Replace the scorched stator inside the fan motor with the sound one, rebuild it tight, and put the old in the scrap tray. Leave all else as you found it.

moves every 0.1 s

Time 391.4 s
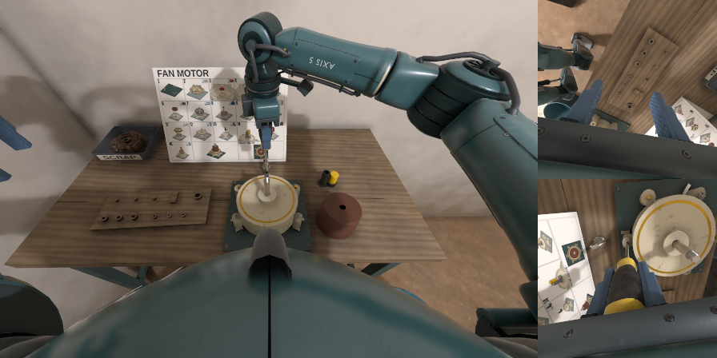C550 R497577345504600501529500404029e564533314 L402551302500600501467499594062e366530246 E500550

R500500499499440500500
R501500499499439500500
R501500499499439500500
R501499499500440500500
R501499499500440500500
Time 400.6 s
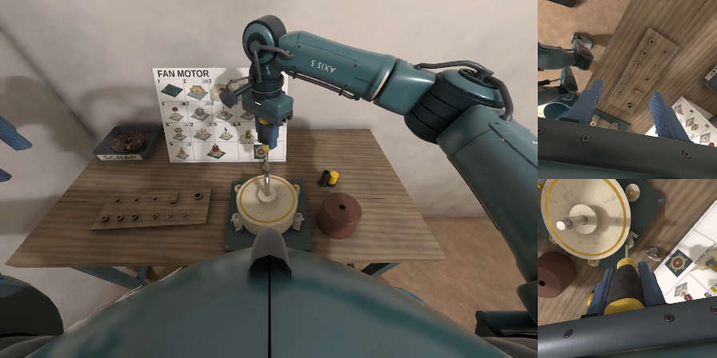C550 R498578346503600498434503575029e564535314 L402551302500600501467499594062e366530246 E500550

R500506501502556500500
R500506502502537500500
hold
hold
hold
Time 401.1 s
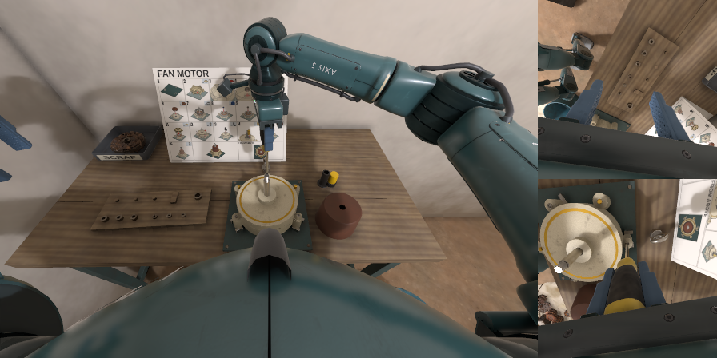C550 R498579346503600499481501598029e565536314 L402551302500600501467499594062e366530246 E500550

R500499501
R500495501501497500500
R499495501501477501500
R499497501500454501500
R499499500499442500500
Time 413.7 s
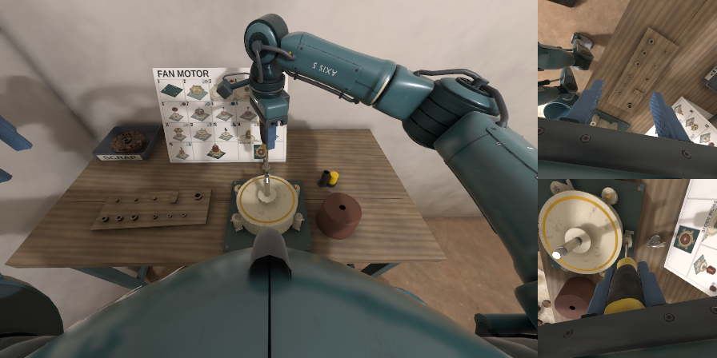C550 R498578346502600500462501592029e565538314 L402552302500600501467499594062e366530245 E500550

R500487500e499485500 Le500500499
R500475499500498500500e501475499
R501472497501489500500e503471498
R503479494501478500500e504478498
R504487493501469500500e507489498
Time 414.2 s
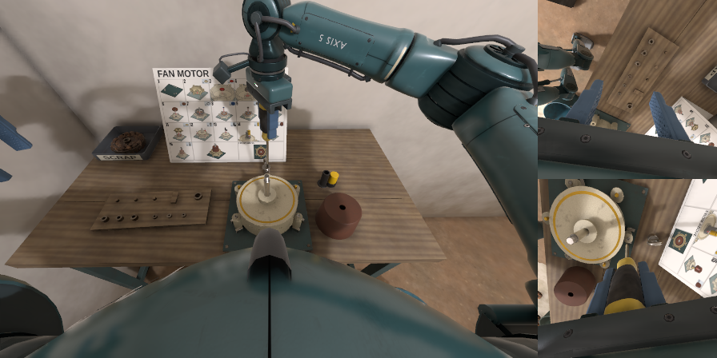C550 R499568345503600501448501585029e566528313 L402551302500600501467499594062e366530245 E500550

R505494492500463500500e509497498
R505498493500461500500
R505500492501461500500
R504500492501461501500
R504500491501461501500
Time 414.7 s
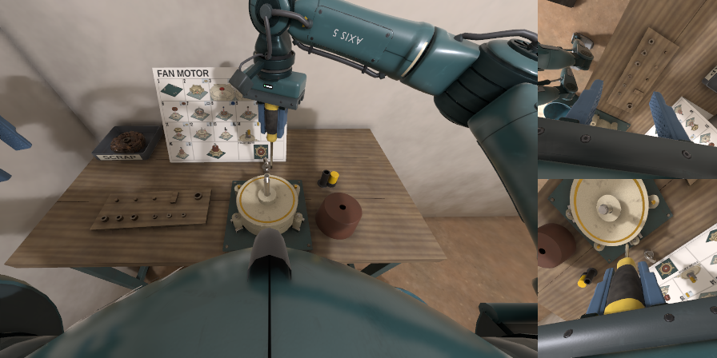C550 R501567340502600502405501533029e570527313 L402551302500600501467499594062e366530245 E500550

R505499491501461500500
R505500491501461500500
R505500492501460500500
R505500492500460500500
R505500491500461500500
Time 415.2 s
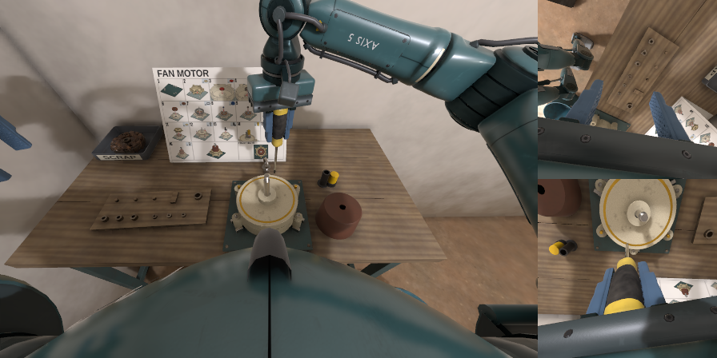C550 R504567336500600502407501463029e575529312 L402551302500600501467499594062e366530245 E500550

R505500491501461501500e510495497
R505500491501461501500e511491496
R505499491501461500500
R505500491500461500500
R505499491500460500500
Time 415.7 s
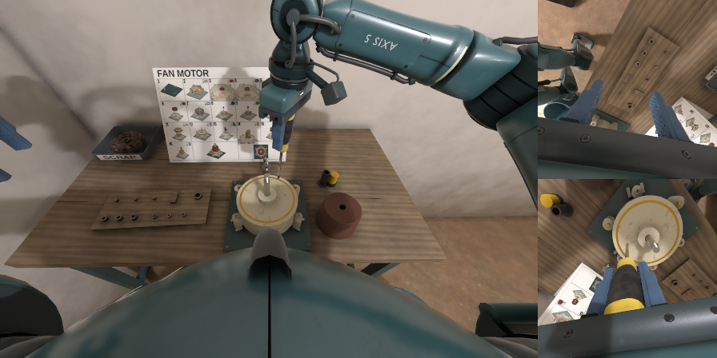C550 R506567332498600502448501415029e580527310 L402551302500600501467499594062e366530245 E500550

R505500491501460500500
R505500491501461500500
R505500491500461500500
R505500491500461500500e506500498
R505500491501461500500e508490496
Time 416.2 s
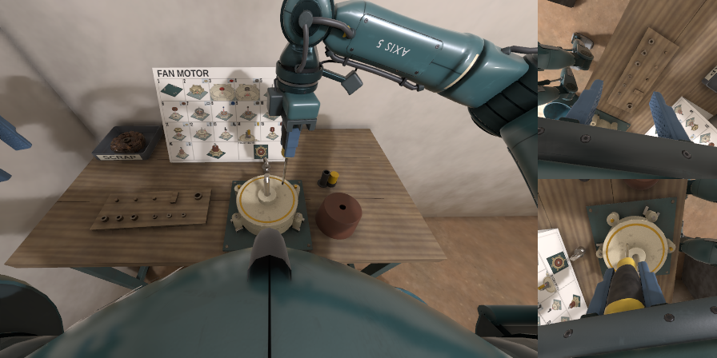C550 R509567327498600499523500403029e583529309 L402551302500600501467499594062e366530245 E500550

R505499491501460500500e509492496
R505499490500460500500e505499498
R505500491500461500500
R505500491501461500500
R505500491501461500500e507497497
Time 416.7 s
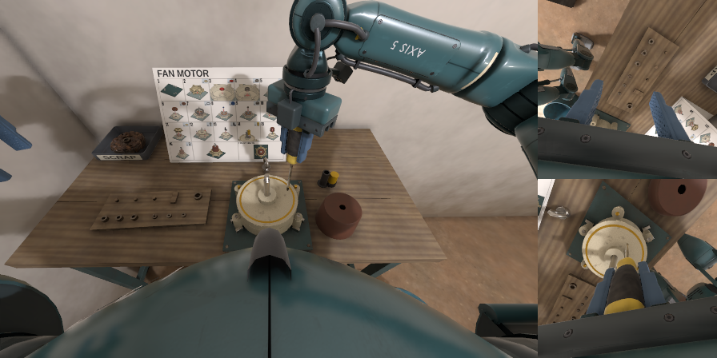C550 R512567322499600498581500442029e586528308 L402551302500600501467499594062e366530245 E500550

R506500491500461500500e507491496
R506499491500461500500e506496497
R505499491501460500500e505500498
R505500491501460500500
R505500492501461500500e504499498
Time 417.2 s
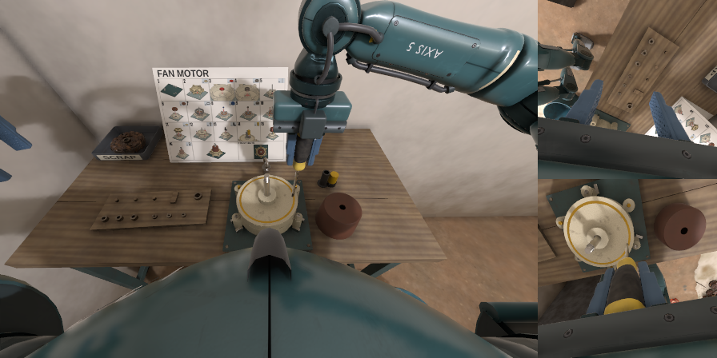C550 R515567317501600498600499510029e589527307 L402551302500600501467499594062e366530245 E500550

R505500492500461500500e507492496
R505500492501461500500e507493496
R505501492501460500500
R505501493501460500500
R504504494501462500500
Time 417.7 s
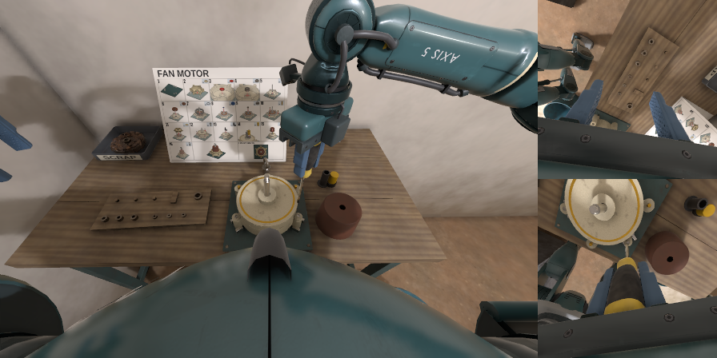C550 R518567313502600499569499573029e591526306 L402551302500600501467499594062e366530245 E500550

R504516494501471500500
R504525493500480500500
R502520496500490500500
hold
hold
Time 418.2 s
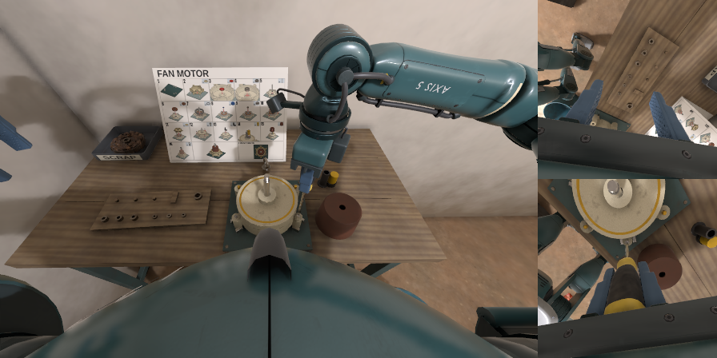C550 R519575311502600500542499591029e593532305 L402551302500600501467499594062e366530245 E500550

R500499500
hold
hold
R500504500
R500508500
R501508500
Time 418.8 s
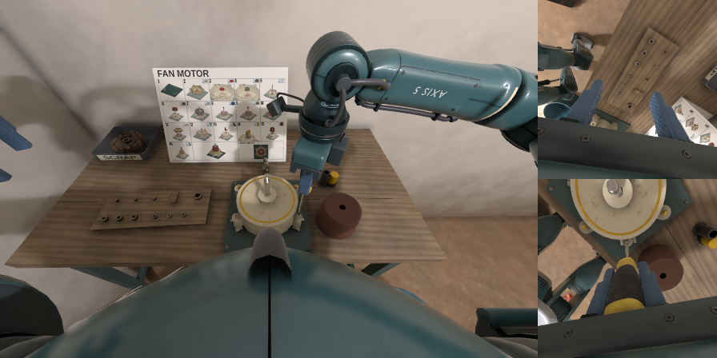C550 R519577311502600500543499590029e593533305 L402551302500600501467499594062e366530245 E500550

R500505500
R500505500
R500504500500503500500
R500503500500522500500
R500502500501544499500e500495500
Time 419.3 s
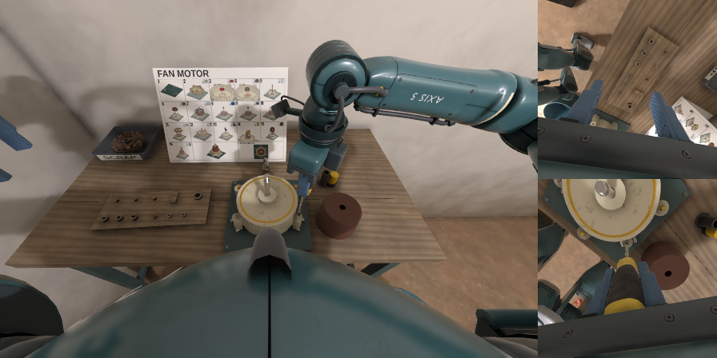C550 R519578311502600500553499585029e593534305 L402551302500600501467499594062e366530246 E500550

R499502500501555499500
R499502500501557499500
R500502500500557500500
R500502500501557500500
R500502501501558499500e499494500
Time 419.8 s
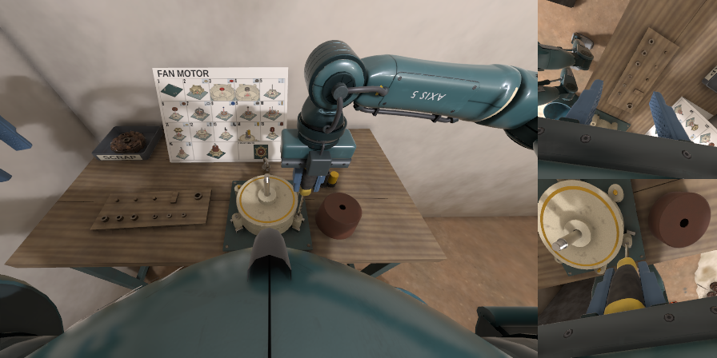C550 R519578311502600500600498501029e593532305 L402551302500600501467499594062e366530246 E500550

R499502501500558499500
R500502502500558499500
R500502501501557499500
R501502501501557499500
R501502502501557499500e501493499
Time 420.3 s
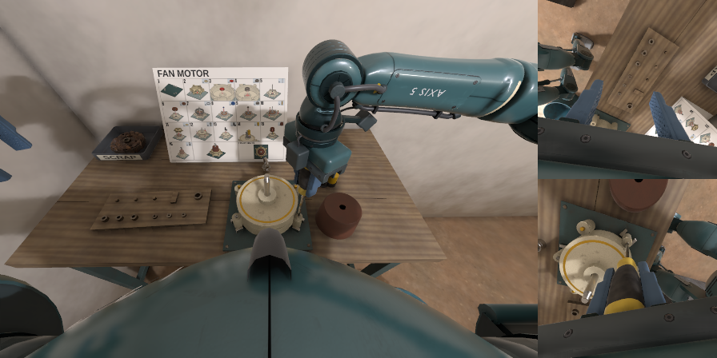C550 R518578311502600500544499410029e593529305 L402551302500600501467499594062e366530246 E500550

R501502502500558499500
R501502502500558498500
R501503502501557498500
R502503502501557498500
R502503502501558499500
